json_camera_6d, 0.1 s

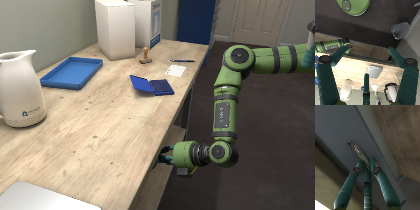R -5 167 766, -79 15 59, 42 84 34, 19. L 251 -44 303, -4 85 52, 39 50 -78, 102. Camera 594, 4 -85 -52
{"right": {"position": [-0.005, 0.167, 0.766], "rotation": [0.443, -0.517, 0.733, 0.417, 0.842, 0.342], "gripper": 0.019}, "left": {"position": [0.251, -0.044, 0.303], "rotation": [0.920, -0.171, 0.354, 0.391, 0.495, -0.776], "gripper": 0.102}}

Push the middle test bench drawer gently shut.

{"right": {"position": [-0.008, 0.169, 0.766], "rotation": [0.443, -0.513, 0.735, 0.410, 0.845, 0.343], "gripper": 0.050}, "left": {"position": [0.249, -0.043, 0.303], "rotation": [0.920, -0.173, 0.352, 0.391, 0.495, -0.776], "gripper": 0.102}}
